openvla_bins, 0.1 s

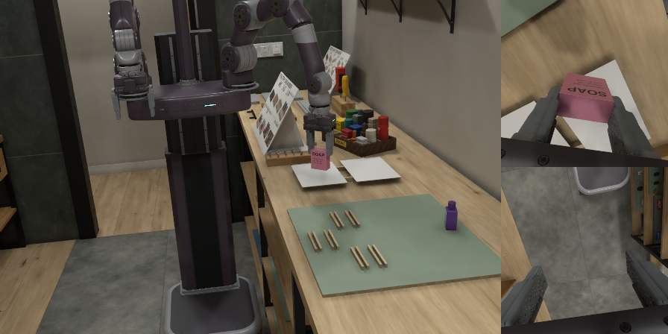R -358 -166 1663, 7 94 34, 99 -10 9, 94. L 228 -53 1744, 6 94 34, -84 -14 53, 55. Base. Camera 705, -7 -94 -34

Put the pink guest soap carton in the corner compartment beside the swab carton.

128 128 128 128 128 128 255 135 119 137 128 130 129 134 128 128 128
